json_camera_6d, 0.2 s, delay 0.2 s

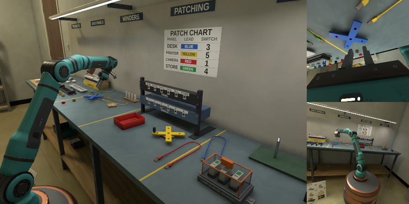R -451 -128 1536, -48 88 -1, 51 27 -82, 29. Base. Camera 1284, 0 -95 -31
{"arm": {"position": [-0.451, -0.128, 1.536], "rotation": [0.713, 0.399, 0.577, 0.509, 0.272, -0.817], "gripper": 0.029}, "base": [0.000, 0.000, 0.000]}

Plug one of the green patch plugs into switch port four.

{"arm": {"position": [-0.452, -0.128, 1.537], "rotation": [0.712, 0.399, 0.577, 0.510, 0.271, -0.816], "gripper": 0.029}, "base": [0.089, 0.056, 0.001]}
